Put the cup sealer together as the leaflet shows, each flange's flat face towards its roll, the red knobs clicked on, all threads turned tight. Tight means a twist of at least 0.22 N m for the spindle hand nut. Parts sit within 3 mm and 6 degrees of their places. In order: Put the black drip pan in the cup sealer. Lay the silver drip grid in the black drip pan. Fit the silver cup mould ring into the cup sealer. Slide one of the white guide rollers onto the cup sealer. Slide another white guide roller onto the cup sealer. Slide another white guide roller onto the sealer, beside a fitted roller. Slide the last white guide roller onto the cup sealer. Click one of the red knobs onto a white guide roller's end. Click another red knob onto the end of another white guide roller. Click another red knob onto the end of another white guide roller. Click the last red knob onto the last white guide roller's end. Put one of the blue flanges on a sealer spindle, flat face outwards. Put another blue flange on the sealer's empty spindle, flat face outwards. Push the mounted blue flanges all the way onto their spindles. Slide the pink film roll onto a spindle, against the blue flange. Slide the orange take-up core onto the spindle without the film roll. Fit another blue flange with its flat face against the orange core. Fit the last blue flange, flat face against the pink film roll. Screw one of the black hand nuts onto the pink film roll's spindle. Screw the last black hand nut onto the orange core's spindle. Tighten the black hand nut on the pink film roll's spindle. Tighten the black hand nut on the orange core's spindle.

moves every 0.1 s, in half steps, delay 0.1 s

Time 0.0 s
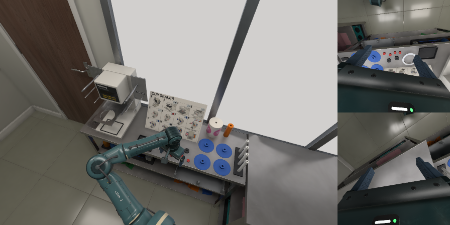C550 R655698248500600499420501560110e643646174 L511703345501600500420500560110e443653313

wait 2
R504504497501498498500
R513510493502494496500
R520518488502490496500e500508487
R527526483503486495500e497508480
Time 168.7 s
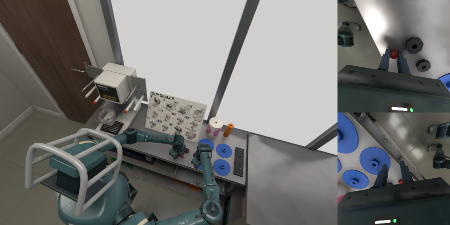C550 R555756357500600500425500433032e550694282 L523773380501600499574500567020e449723390

hold
hold
hold
hold
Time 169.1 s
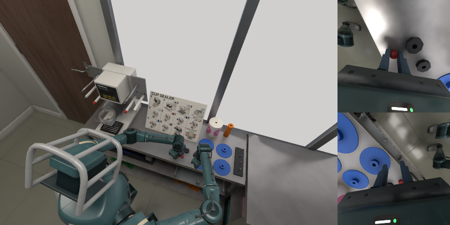C550 R555756357500600500425500433032e550694282 L523773380501600499574500567020e449723390

hold
hold
hold
hold
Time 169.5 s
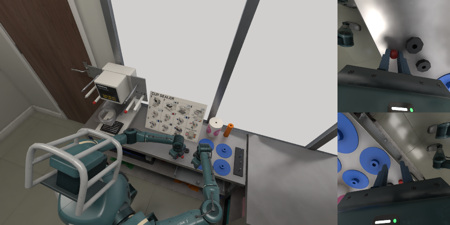C550 R555756357500600500425500433032e550694282 L523773380501600499574500567020e449723390

R501500498 L500498500
R506500494 L500482500
R515502485 L500464500
R528504470500502500500 L500450500
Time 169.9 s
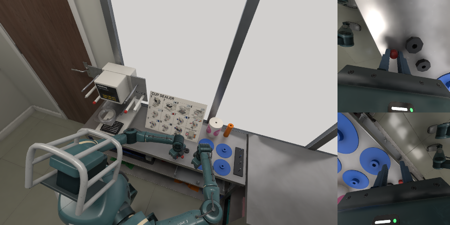C550 R556756356500600500425500433032e550694282 L523771380501600499574500567020e449723390

R543504455 L500448500
R557506440500502500500 L502462501
R568508428500504500500
R574508422500504500500e510498439
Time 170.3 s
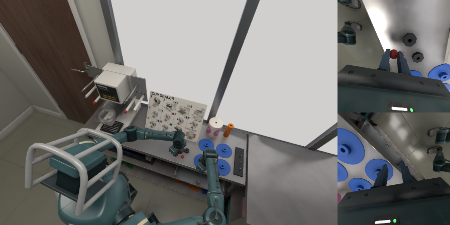C550 R566757345500600500424500435032e553695270 L523762380501600499574500567020e450719391

R578508419500504500500e507496440 L500500500
R579508417500504500500e503500443
R579510417500504500500e503502452
R577508421500504500500e501498460
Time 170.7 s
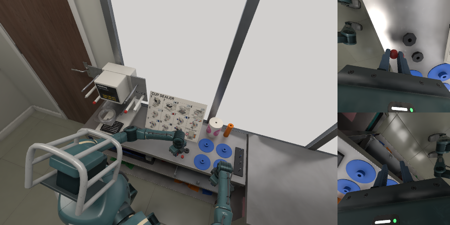C550 R580759330500600500423500437032e554695261 L523762380501600499574500567020e450719391

R574508422500504500500
R567506430
R556506439498502499500
R542504457498502499500
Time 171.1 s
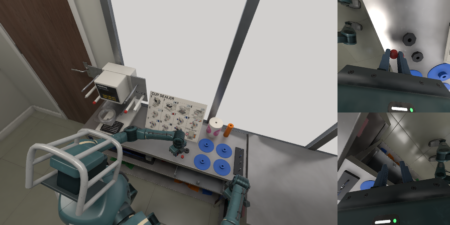C550 R597761312500600500421500439032e554695252 L523761380501600499574500567020e450719391

R530502470500502500500
R515502485
hold
R500500500
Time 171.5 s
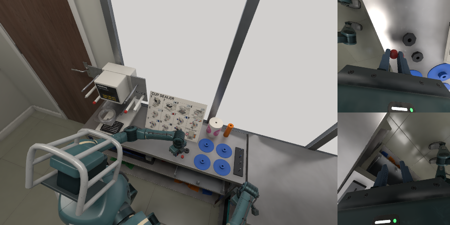C550 R603761306500600500420500440032e553696251 L523762380501600499574500567020e450719391

hold
hold
hold
hold
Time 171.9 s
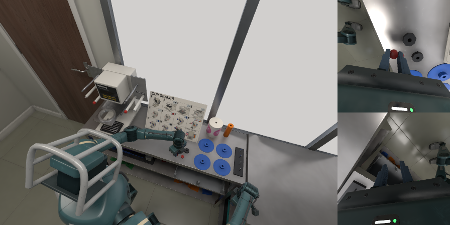C550 R603761306500600500420500440032e553696251 L523762380501600499574500567020e450719391

B499501502
B496502510
B490504523
B484506537
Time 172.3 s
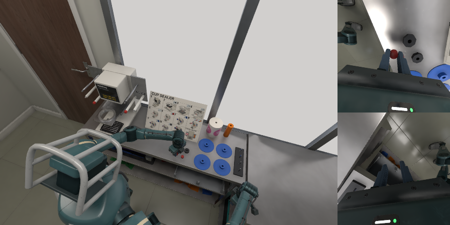C550 R602761308500600500421500439032e553696252 L522762381501600499574500568020e448719391

B478508550
B474509560
B471510568
B469511573
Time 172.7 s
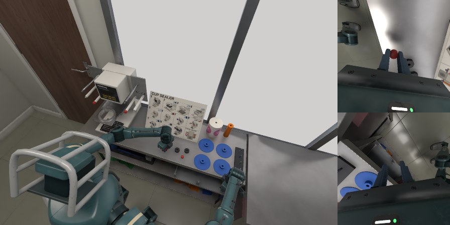C550 R590761328500600500430500428032e549696266 L500762389501600499564500577020e426719389

B468511577
B468511575
L501500498 B469510572
B471510568
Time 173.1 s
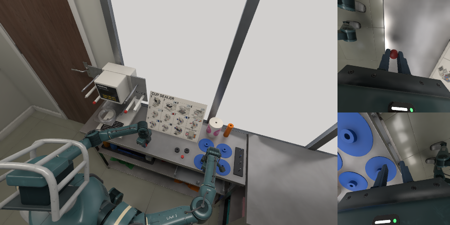C550 R565761357500600500448500415032e539696287 L464762396501600499545500589020e392719380

B475509560
B479508550
B484506537
B489504525
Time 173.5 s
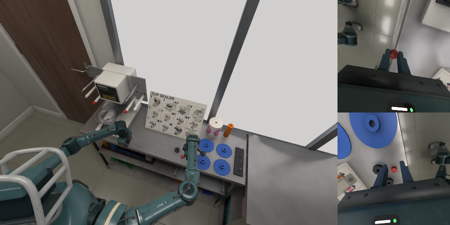C550 R540761375500600500464500407032e527696302 L434761396502600499528500596020e366719367

B496502511
hold
hold
hold
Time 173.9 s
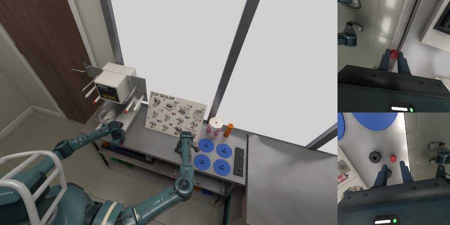C550 R534761379500600500468500405032e524696306 L427762395501600500524500597020e359719363

hold
hold
hold
hold
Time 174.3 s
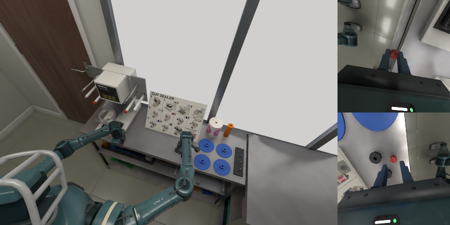C550 R534761379500600500468500405032e524696306 L427762395501600499524500597020e360719363

hold
hold
hold
hold
